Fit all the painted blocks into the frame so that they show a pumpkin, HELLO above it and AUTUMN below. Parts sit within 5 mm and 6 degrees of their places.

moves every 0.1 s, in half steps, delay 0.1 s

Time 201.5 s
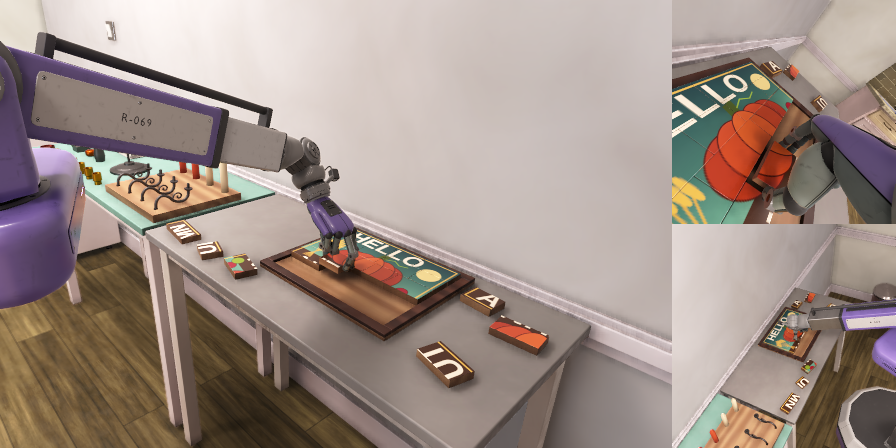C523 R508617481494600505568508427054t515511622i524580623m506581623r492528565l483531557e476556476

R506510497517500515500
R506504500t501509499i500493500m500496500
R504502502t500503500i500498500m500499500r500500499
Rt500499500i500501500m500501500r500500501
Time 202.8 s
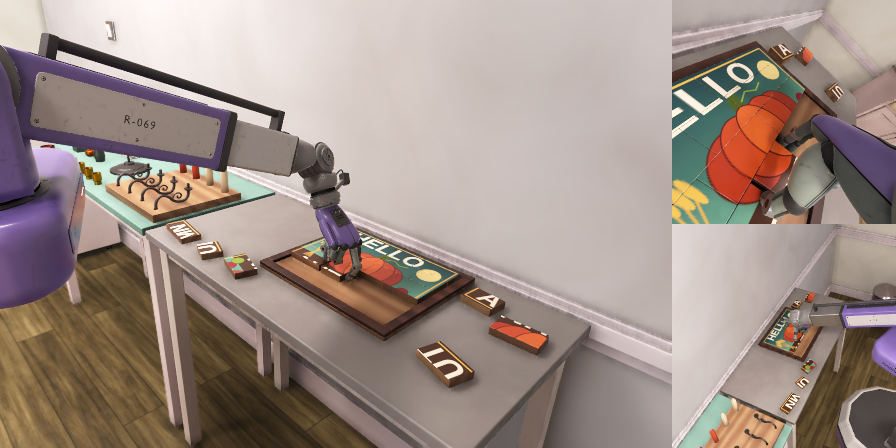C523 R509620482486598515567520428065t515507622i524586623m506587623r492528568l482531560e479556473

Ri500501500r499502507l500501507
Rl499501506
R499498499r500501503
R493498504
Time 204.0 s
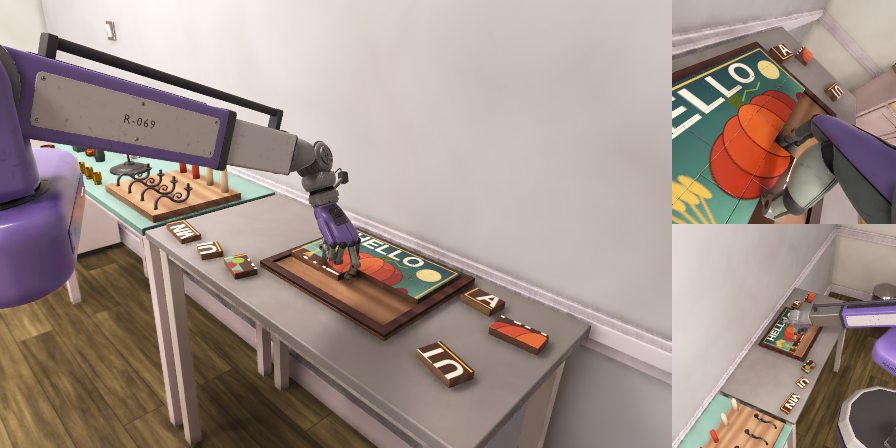C523 R508619482486598515567520428065t515507622i524587623m506587623r491531578l481532571e479556474

hold
R500482497
R502466496
R510456490
R524458482t500497500i500503499m500503500
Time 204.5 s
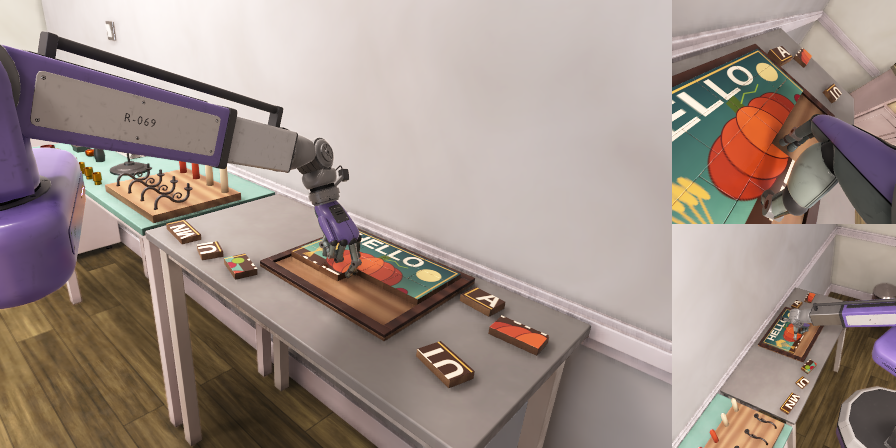C523 R508616482486598515567520428065t515507622i524587623m506587623r491531578l481532571e479552473

R550462466497500497500t500493500i500507499m500507500
R573468449496498496500t500490500i500510498m500510500
R596478436494498494500t500489500i500510497m500511500
R609488426494496494500t500490500i500509497m500510500
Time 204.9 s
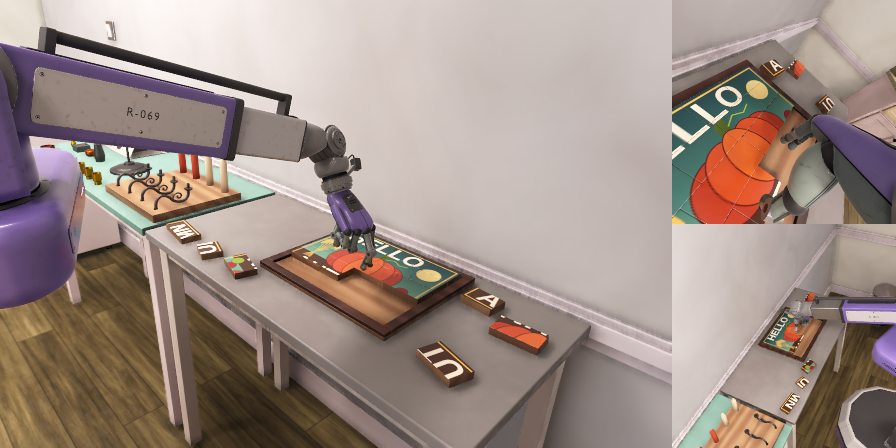C523 R519609475488598513568518428081t515499622i524595622m506595623r491531578l481532571e489547467

R618494421493496493500
R618496421493498493500
R615498421493498493500
R618498421495498491500
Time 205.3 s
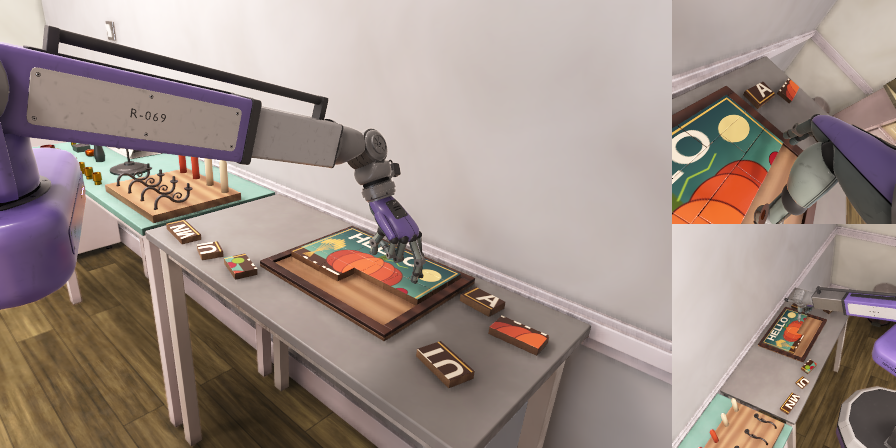C523 R542608460491599508569513429093t515491622i524602620m506603623r491531578l481532571e507548457

R618498421495496491500
R618498421495496491500
R619506419493496493500
R615514421492498491500
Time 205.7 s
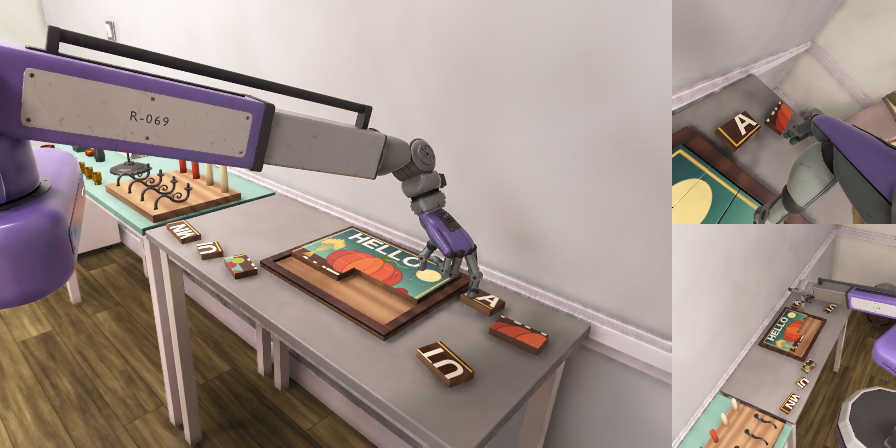C523 R564608445495600505572507431093t515491622i524602620m506603623r491531578l481532571e526550446

R606524426495498491500
R591528438496498493500
R568526455497498494500
R543520470
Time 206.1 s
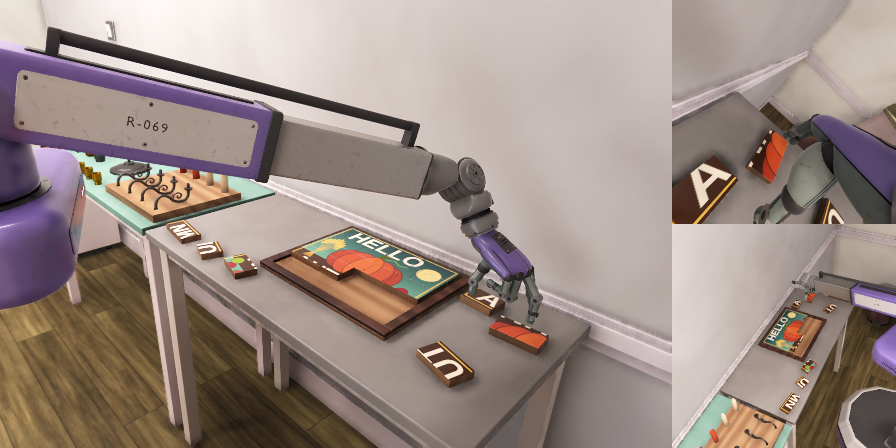C523 R584613432498600501573502431093t515491622i524602620m506603623r491531578l481532571e541556437

R520510483499500496500
R506504494
hold
hold
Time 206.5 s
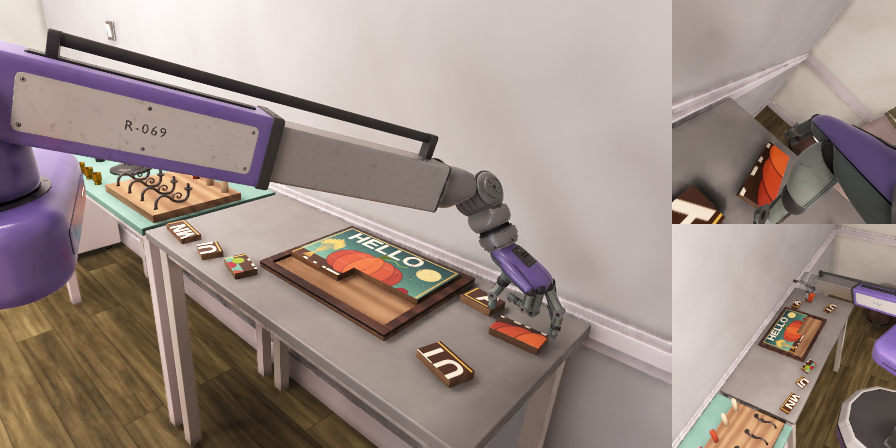C523 R588615429500600500573500431093t515491622i524602620m506603623r491531578l481532571e543557436

hold
R499510499
R499522499
R499532499
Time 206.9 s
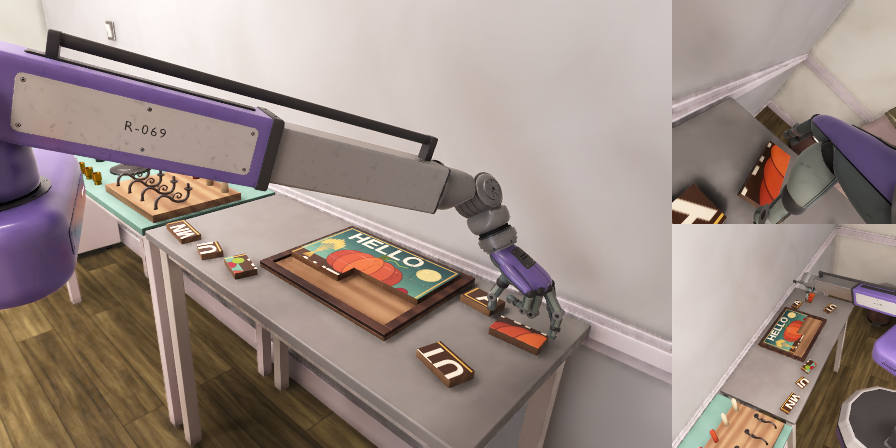C523 R588617429500600500573500431093t515491622i524602620m506603623r491531578l481532571e543559436

R499530499t500503500i500498500m500499500
R499524499t500506500i500496501m500495500
R499516499t500506500i500497501
R499508499t500506500m500495500
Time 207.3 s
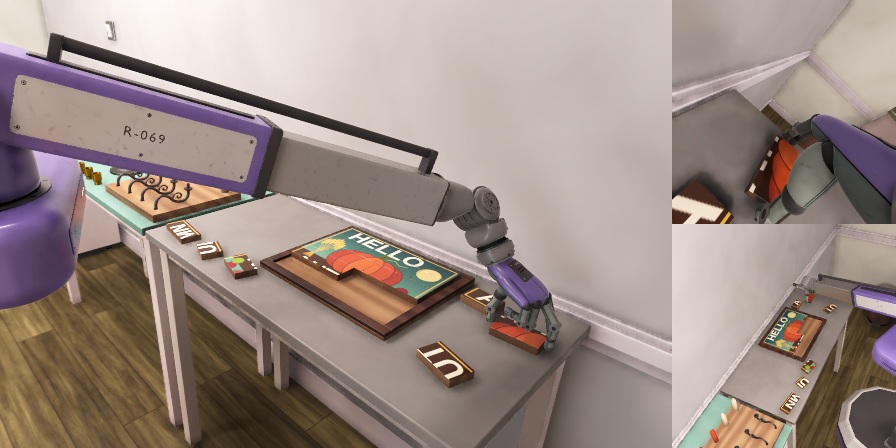C523 R588622429500600500573500431089t515496622i524600620m506600623r491531578l481532571e543564436

Rt500501500i500503499m500495500
Rt500503500i500501499m500499500
Rt500507501i499498501m500497501r500499498l501500498
Rt500513501i499496501m500494500r500499496l502499496
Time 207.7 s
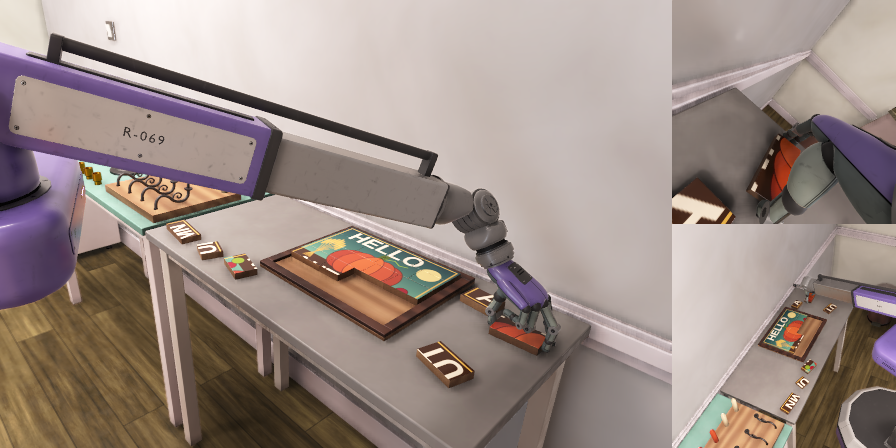C523 R588623429500600500573500431088t515498622i524601620m506600623r491531578l482532570e543564436

Rt500513501i499495501m500492500
Ri500496501r500499496l502500496
Rm500492501r500499496l502500496
Rt500513501r500499496
Rr500499496l501499496
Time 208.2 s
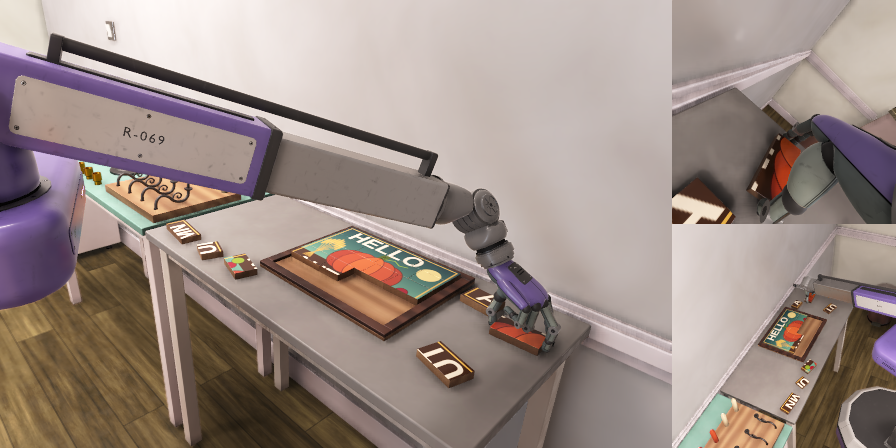C523 R588623429500600500573500431086t515499622i524600620m506599623r492530573l483531564e543564436

Rr500499496l500499496
R499490499
R499476499r500499496l500500497
R497458500500496500500r500499496
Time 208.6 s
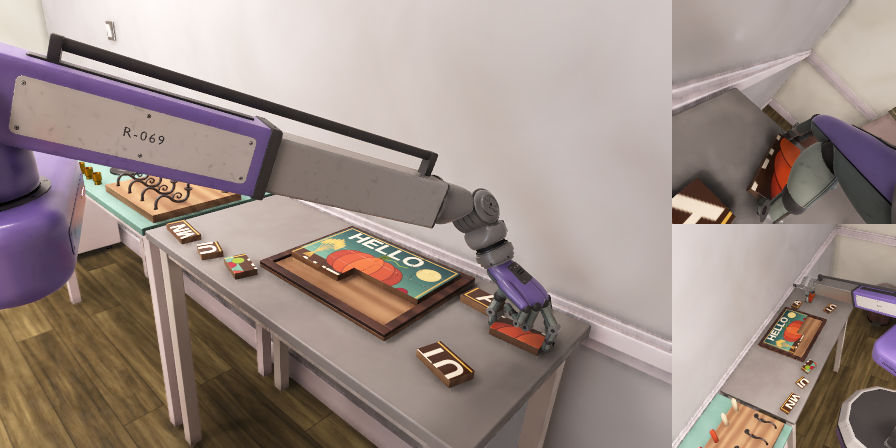C523 R588622429500600500573500431086t515499622i524600620m506599623r492529569l483530560e543563436

R491446503500490500500
R480442508500478500500r500500496l500501499
R470446515500462500500
R460460522500448500500
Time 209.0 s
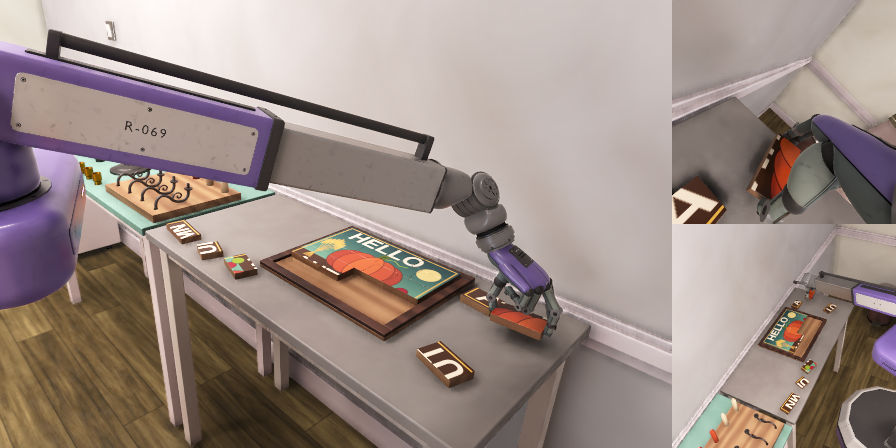C523 R586612430500600500579500439086t515499622i524600620m506599623r492528566l483531557e538554435

R451472527500438500500
R447484528500432500500
R444492528501430499500
R444498528503430500500
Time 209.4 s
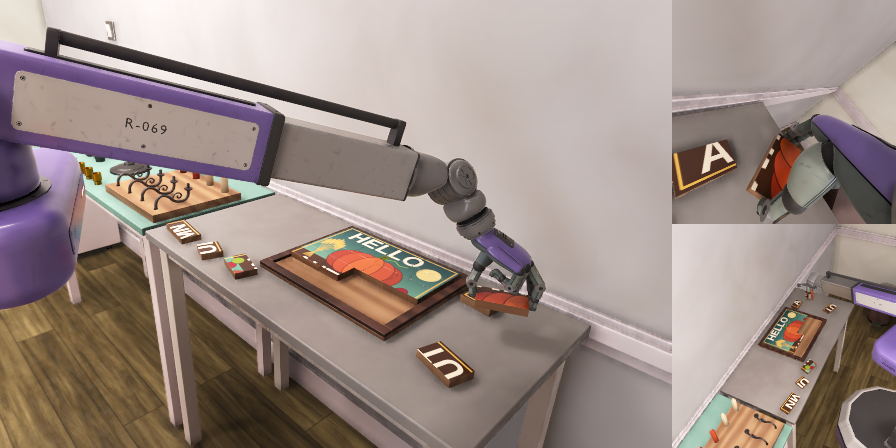C523 R577608435500600499597500476086t515499622i524600620m506599623r492528565l483531557e525551429

R444500528501430501500
R444500528501430501500
R446498527503430500500
R446498530503428500500
